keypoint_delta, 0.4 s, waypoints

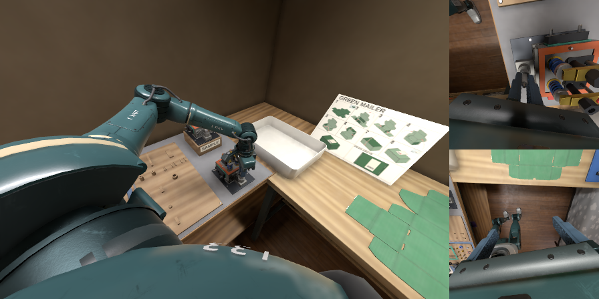R 453 91 -8, 0 100 0, 79 0 -62, 110. L 77 511 417, 0 100 0, -28 0 96, 11. Base. Head 38 42. Camera 584, 0 67 74, 100 0 0

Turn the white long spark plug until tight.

R500500500 L500500500496500515504500486 B500500500 E499500
